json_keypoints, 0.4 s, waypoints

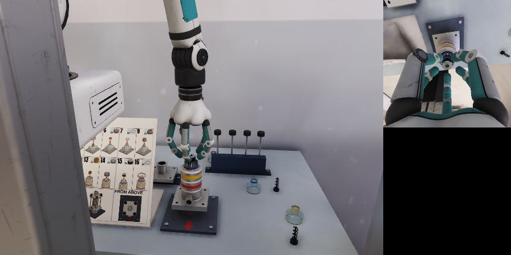R 377 -203 197, 0 0 -100, -89 -46 0, 39, tips 0 -27 146, 27 -9 146, 17 22 146, -16 23 146, -27 -8 147. Base. Camera -326 -287 520, 94 11 -34, 11 -99 -1
{"arm": {"points": [377.6, -203.6, 317.1, 403.8, -189.7, 197.0, 351.0, -217.2, 197.1], "thumb": [0.0, -27.5, 146.1], "index": [26.6, -9.0, 146.3], "middle": [16.6, 22.3, 146.1], "ring": [-15.8, 23.0, 146.4], "little": [-26.6, -7.8, 146.7]}, "base": [0.0, 0.0, 0.000]}

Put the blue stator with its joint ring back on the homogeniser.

{"arm": {"points": [377.9, -203.4, 336.5, 403.9, -189.4, 216.5, 351.3, -216.8, 216.5], "thumb": [0.0, -27.6, 146.1], "index": [27.1, -9.1, 146.2], "middle": [16.7, 22.4, 146.0], "ring": [-16.8, 22.9, 146.3], "little": [-26.6, -8.8, 146.7]}}
